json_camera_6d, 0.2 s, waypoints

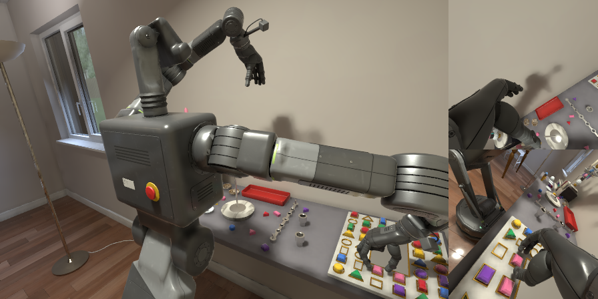R 460 344 678, 10 95 29, -82 -9 57, 33, tips 15 23 124, 24 70 125, 7 73 125, -10 41 62, -22 39 55. L 118 -255 863, 9 95 29, -58 29 -76, 96, tips 15 12 123, 21 -106 124, 4 -106 125, -13 -107 122, -28 -104 102. Base. Camera 608, -9 -95 -29
{"right": {"position": [0.460, 0.344, 0.678], "rotation": [-0.566, 0.293, -0.771, -0.819, -0.088, 0.567], "gripper": 0.033, "thumb": [0.015, 0.023, 0.124], "index": [0.024, 0.070, 0.125], "middle": [0.007, 0.073, 0.125], "ring": [-0.010, 0.041, 0.062], "little": [-0.022, 0.039, 0.055]}, "left": {"position": [0.118, -0.255, 0.863], "rotation": [0.810, 0.100, -0.578, -0.580, 0.285, -0.763], "gripper": 0.096, "thumb": [0.015, 0.012, 0.123], "index": [0.021, -0.106, 0.124], "middle": [0.004, -0.106, 0.125], "ring": [-0.013, -0.107, 0.122], "little": [-0.028, -0.104, 0.102]}, "base": [0.000, 0.000, 0.000]}

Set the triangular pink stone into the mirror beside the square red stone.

{"right": {"position": [0.439, 0.322, 0.685], "rotation": [-0.595, 0.286, -0.751, -0.799, -0.106, 0.592], "gripper": 0.033, "thumb": [0.015, 0.023, 0.124], "index": [0.024, 0.071, 0.125], "middle": [0.007, 0.072, 0.125], "ring": [-0.010, 0.041, 0.064], "little": [-0.021, 0.039, 0.058]}, "left": {"position": [0.117, -0.255, 0.863], "rotation": [0.810, 0.099, -0.579, -0.580, 0.285, -0.763], "gripper": 0.096, "thumb": [0.015, 0.012, 0.123], "index": [0.021, -0.106, 0.124], "middle": [0.004, -0.106, 0.125], "ring": [-0.013, -0.107, 0.122], "little": [-0.028, -0.104, 0.102]}, "base": [0.000, 0.000, 0.000]}
